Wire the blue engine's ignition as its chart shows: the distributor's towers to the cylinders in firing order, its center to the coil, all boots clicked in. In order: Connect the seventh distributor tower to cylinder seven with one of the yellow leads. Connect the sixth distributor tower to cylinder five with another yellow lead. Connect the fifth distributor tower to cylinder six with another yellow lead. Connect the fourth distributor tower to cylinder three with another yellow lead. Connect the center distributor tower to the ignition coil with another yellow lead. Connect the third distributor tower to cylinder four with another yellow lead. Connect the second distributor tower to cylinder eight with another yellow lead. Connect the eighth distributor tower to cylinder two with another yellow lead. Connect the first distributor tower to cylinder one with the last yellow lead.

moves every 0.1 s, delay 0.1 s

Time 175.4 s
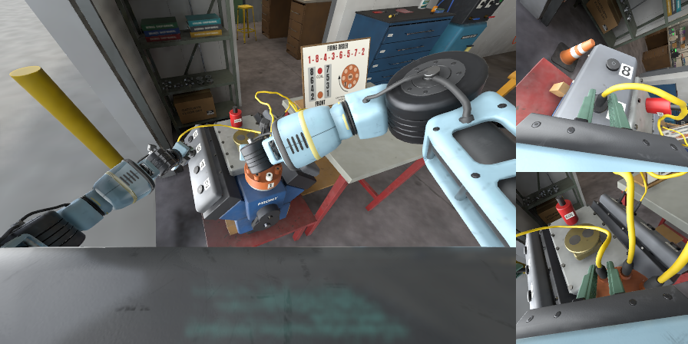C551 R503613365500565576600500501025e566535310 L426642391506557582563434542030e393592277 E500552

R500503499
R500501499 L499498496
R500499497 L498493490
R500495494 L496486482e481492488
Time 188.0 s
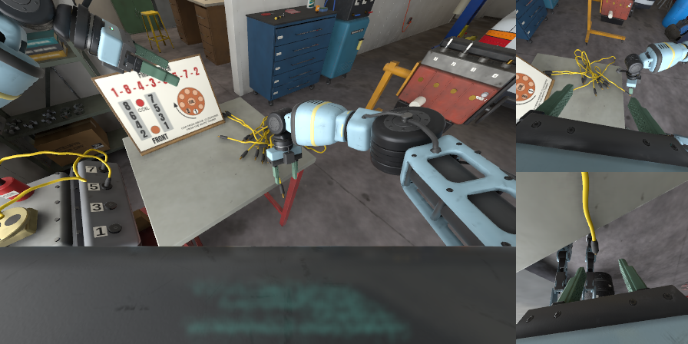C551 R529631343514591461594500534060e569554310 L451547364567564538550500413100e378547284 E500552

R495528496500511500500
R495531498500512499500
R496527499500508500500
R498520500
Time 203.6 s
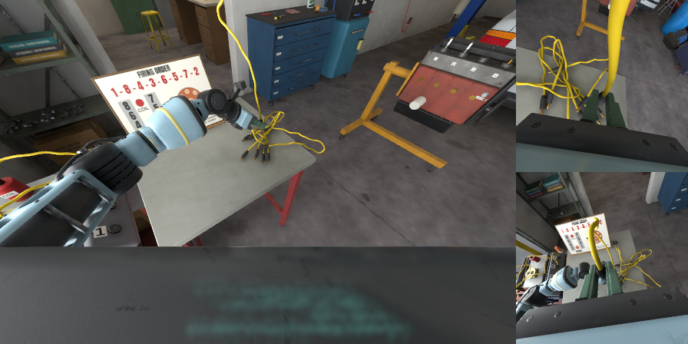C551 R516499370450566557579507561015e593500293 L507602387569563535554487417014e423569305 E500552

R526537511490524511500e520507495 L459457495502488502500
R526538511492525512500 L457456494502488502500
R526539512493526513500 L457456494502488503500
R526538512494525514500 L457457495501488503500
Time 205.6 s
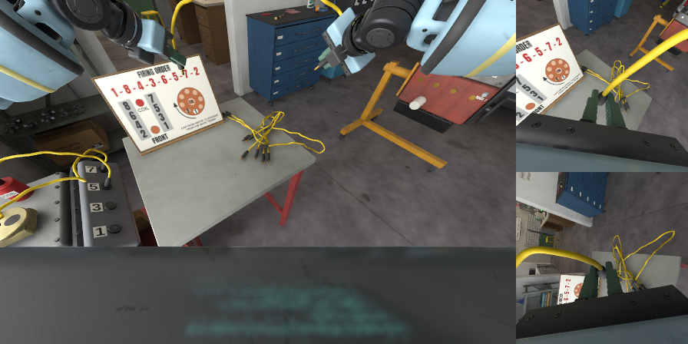C551 R549547385486558581566566464015e614517290 L452547381533566568590500457014e386541291 E500552

hold
hold
hold
hold
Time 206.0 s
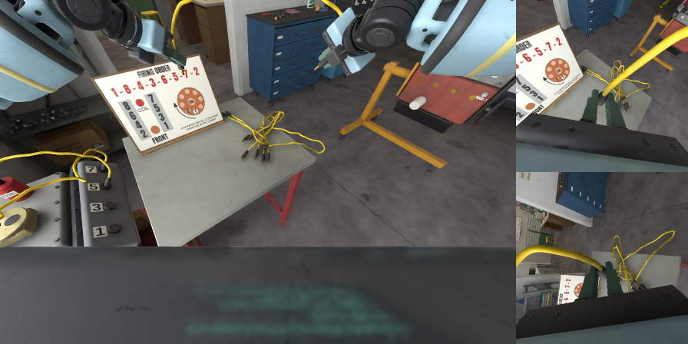C551 R549547385486558581566566464015e614517290 L452547381533566568590500457014e386541291 E500552

hold
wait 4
B500501504
B499503513
B498506524
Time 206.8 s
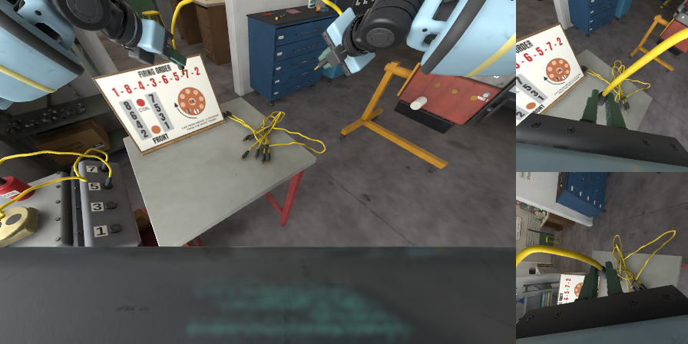C551 R549547385486558581566566464015e614517289 L452547381532566568590500457014e386541292 E500552

B496508534
B495510544
B495512553
B494515561
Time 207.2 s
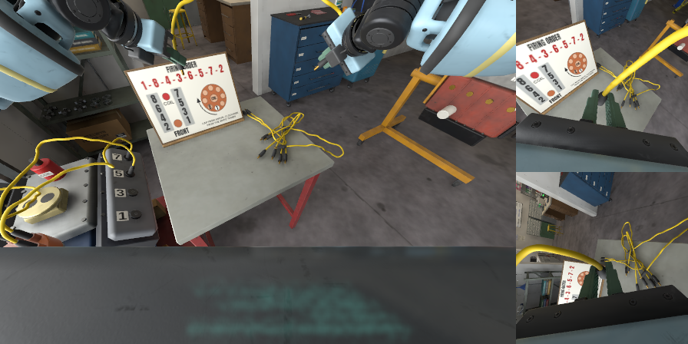C551 R549547385486558581566566464015e616517288 L452547381532566568590500457014e388541294 E500552

B493516567
B492517573
B492518577
B492518580
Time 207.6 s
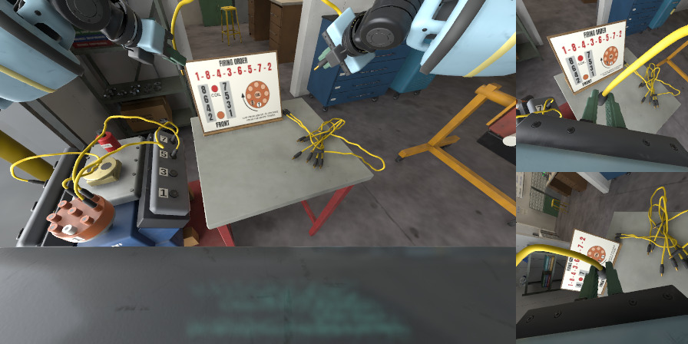C551 R549547385486558581566566464015e617517286 L452547381533566568590499457014e389541295 E500552

B492518580
B492518579
B492518577
B492517574
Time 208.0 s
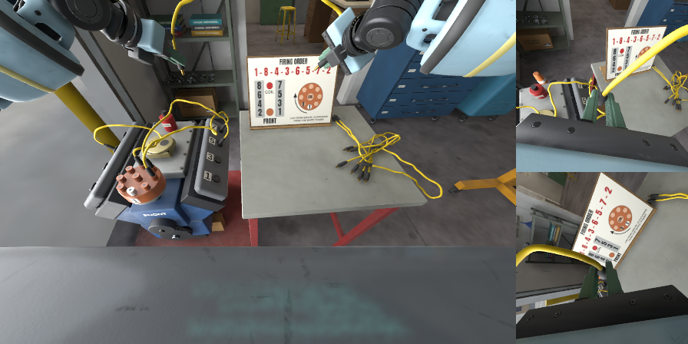C551 R549547385486558581566566464015e617517286 L452547381533566568590499457014e389541295 E500552

B493516569
B494514562
B494513555
B495511546
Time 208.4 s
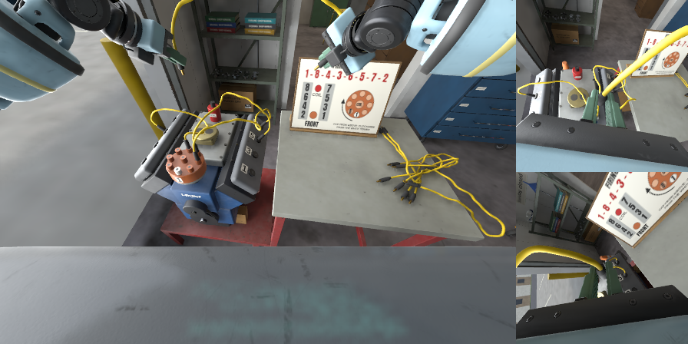C551 R549547385487558581566566464015e616517288 L452547381533566568590499457014e388541294 E500552

B497509536
B498506526
B498503516
hold
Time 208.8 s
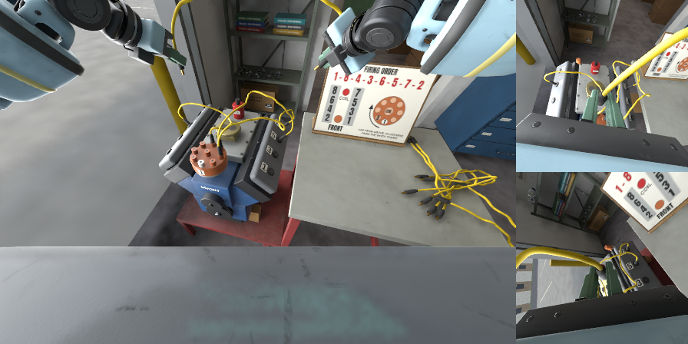C551 R549547385487558581566566464015e615517289 L452547381533566568590499457014e387541292 E500552

hold
hold
hold
hold
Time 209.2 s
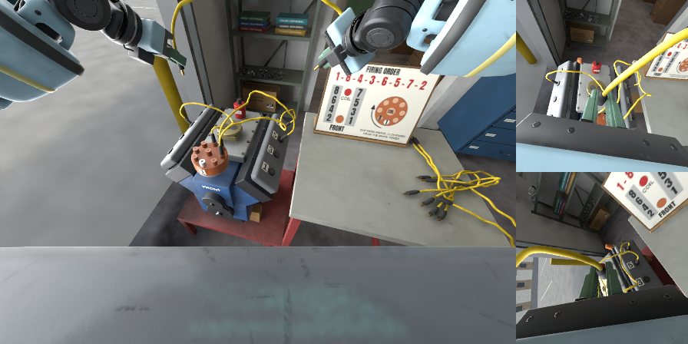C551 R549547385486558581566566464015e614517290 L452547381533566568590500457014e386541291 E500552

hold
hold
hold
hold
R499508500 L500505500
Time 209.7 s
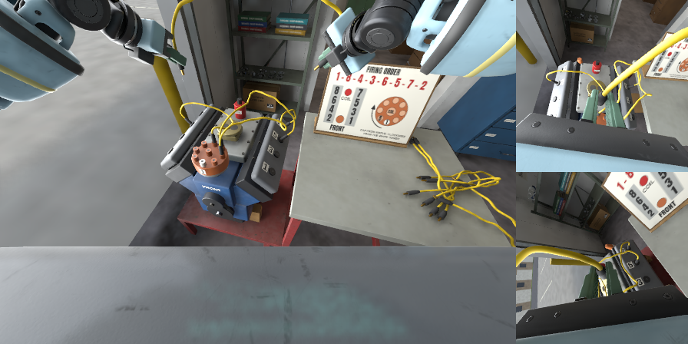C551 R549547385486558581566566464015e614517290 L452547381533566568590500457014e386541291 E500552

R499519500 L499510500
R499535500 L499519500
R498547500e502520506 L499527500
R498555500e500523507 L498535500501500500500
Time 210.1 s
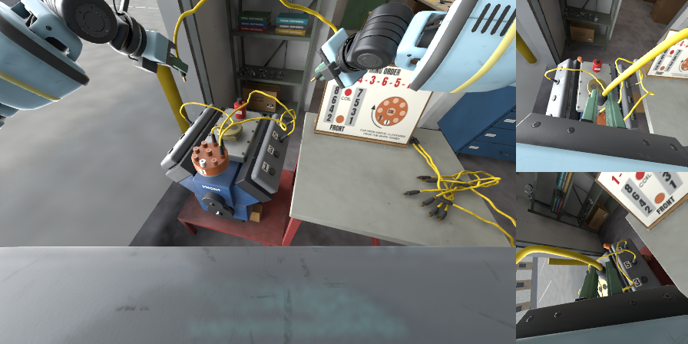C551 R548558385486558581566566464015e614521291 L452553381533566568590499457014e385543291 E500552

R497557500e499527508 L497539499
R497558500500499500500e497529508 L498540499
R497561500e496532508 L498544499500499500500
R497557500e495532507 L498540500
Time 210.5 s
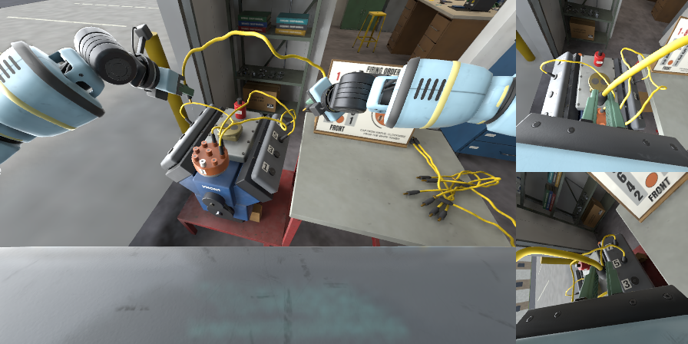C551 R547583386486558580566566464015e614532294 L451570380532565568590500457014e383551288 E500552

R497559499e493534507 L498541499
R498559500e492535506 L498538499
R497557500e490535505 L498534500
R494554500e488535504 L499530500
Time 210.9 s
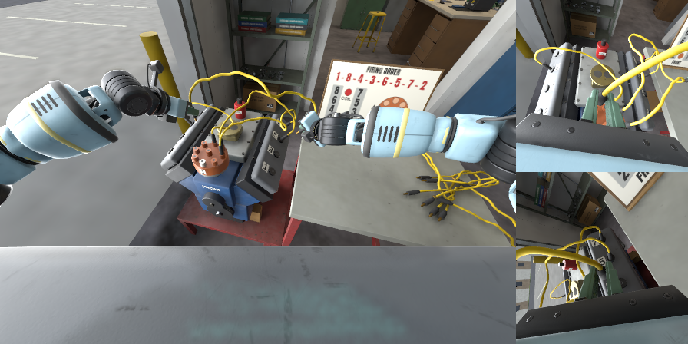C551 R546608386486558580566566464015e611547297 L451587380532565569591500458014e381558285 E500552

R492548501e485532504 L499527500501500500500
R487539502 L500525500
R483531504 L500524500
R481526505 L500521500
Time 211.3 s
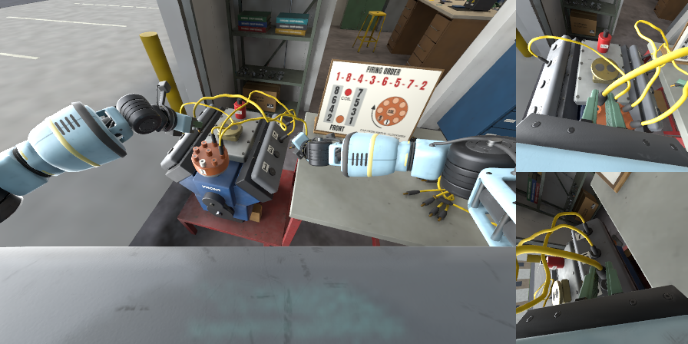C551 R541627387486558580566566464015e605560299 L450599380532565569591500458014e381563284 E500552

R481522504 L499518500
R486516503 L500513500
R491510502 L500508500
R496504501e494500503
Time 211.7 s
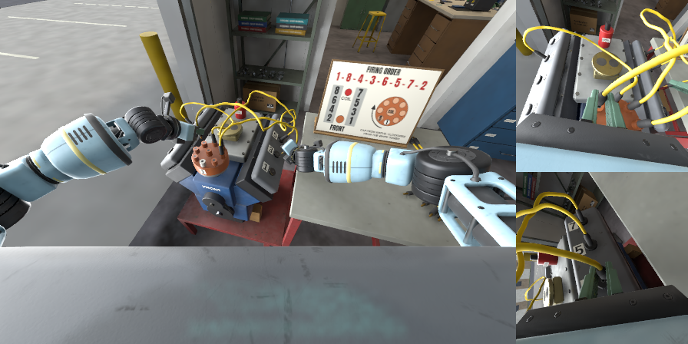C551 R534636389486558580566566464015e596568301 L450606380532565569591500458014e382567283 E500552

R498501500500499500500
hold
R501500500
hold
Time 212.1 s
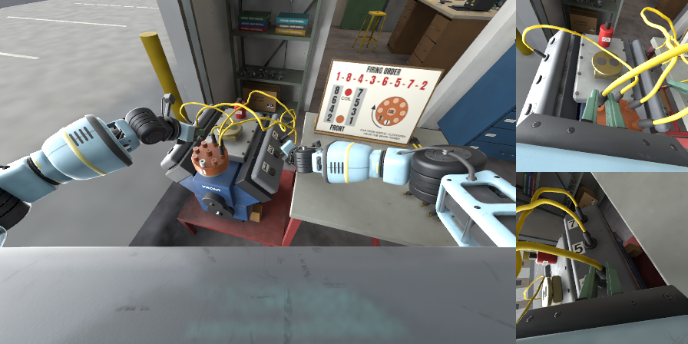C551 R533636389485558580566566465015e594568302 L450606380532565569591500458014e382567283 E500552

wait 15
R496498501 L502504500
R493498502500500501500 L503507500
R494499502 L502507500
R497502501 L500504500
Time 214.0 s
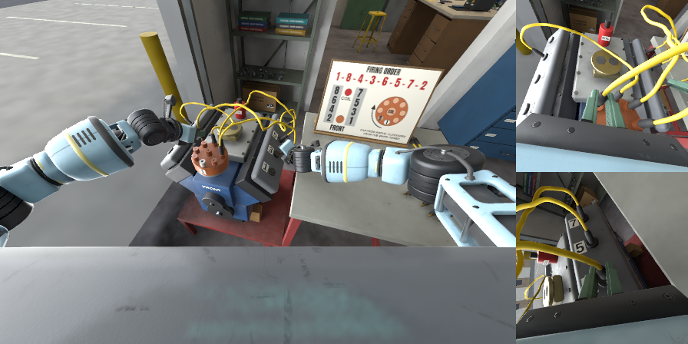C551 R532636389485558580566566465015e593568302 L451608380532565569591500458014e383568284 E500552

R497503501 L500504500
R496503501 L500505500
R496503501 L500505500
R497504501 L500505500
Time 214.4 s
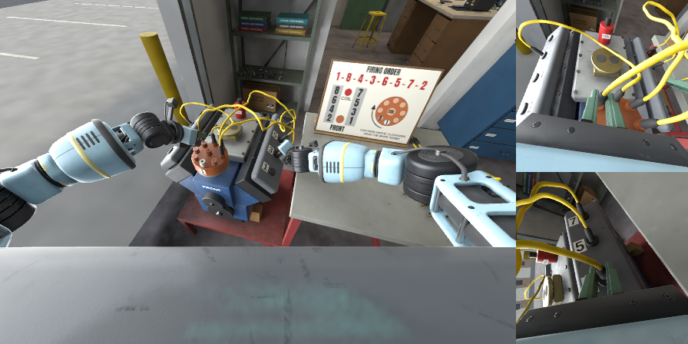C551 R530637390485558580566566465015e592569302 L451610380532565569591501458014e383569283 E500552

R497505501 L500506500
R496504501 L500505500
R496504501 L500505500
hold
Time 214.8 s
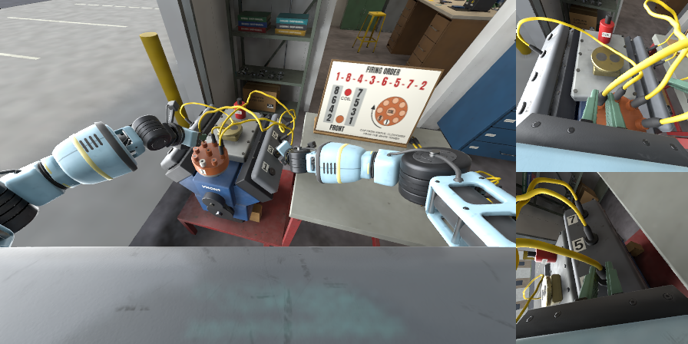C551 R529638390485558580566566465015e590571303 L451611380532564569591501458014e383570284 E500552

hold
hold
R496503501 L500506501
R494506501 L500509501
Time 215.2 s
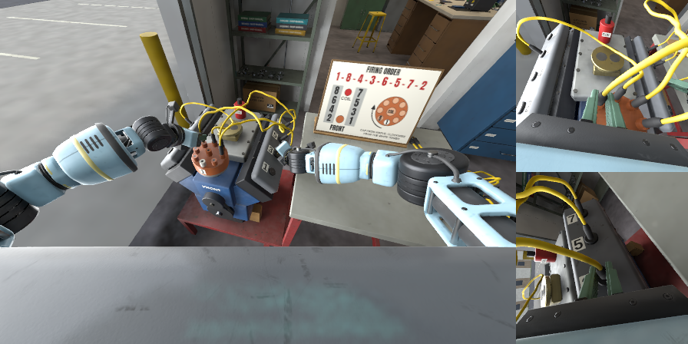C551 R529638390485558580566566465015e590571303 L451612380532564570591501458014e383570283 E500552

R493507502 L500511501
R492509502 L500512501e501500501
R490510503 L500514501e501501501
R490511503 L500516501
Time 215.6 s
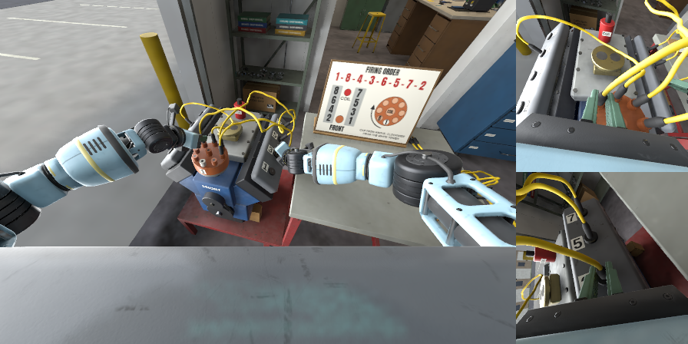C551 R528640391485557581566567465015e588572303 L451613381532563570591501458014e383571284 E500552

R491509502 L500515501
hold
L500512501497500500500
hold
hold
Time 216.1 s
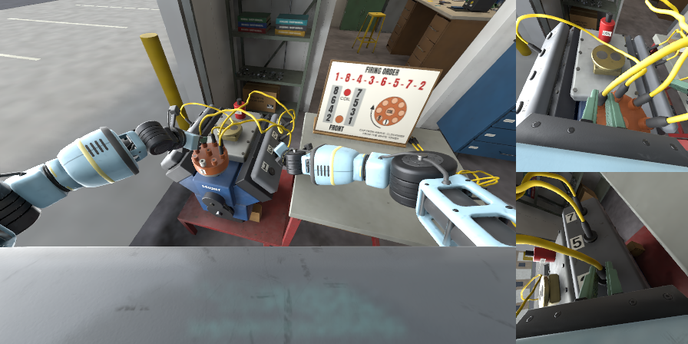C551 R527640392486557581566567465015e586573304 L451614381532563571591501458014e383571284 E500552

R494506501 L500508501
R497503501 L500504501
R499501500 L500501501
R500499500 L499499501
hold
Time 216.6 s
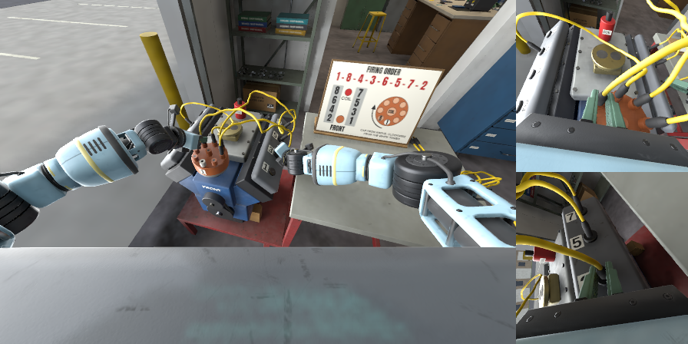C551 R528640390485557581566567465015e588573302 L451614380532564569591500458014e383571283 E500552

L499498500
hold
hold
R499500500500500500510 L499499500501500500510
R499500500500500500517 L499500500501500500512
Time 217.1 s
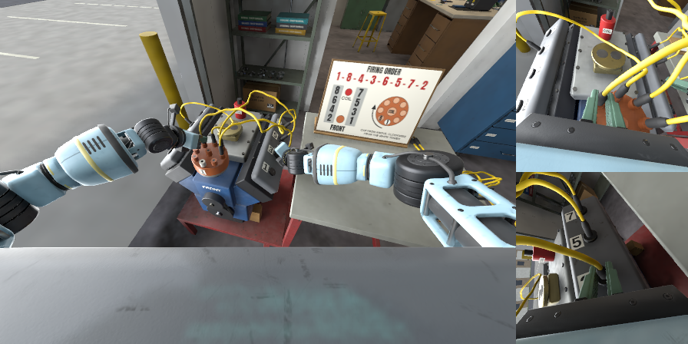C551 R528640390485558580566566465015e589572302 L451614379532565569591500458014e383570283 E500552

R499502499
R500505498
R501499496e503495501 L500501498
R503493491 L499497496
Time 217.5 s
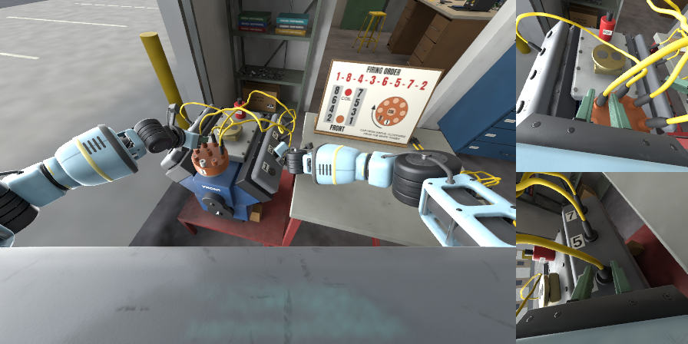C551 R527640391485558580566566465032e588572302 L451614380532565569591500458026e383570283 E500552

R506487484 L497492492
R509484478 L496489489
R512476478500497497500 L495484487
R516472479501495493500e528474495 L493481486
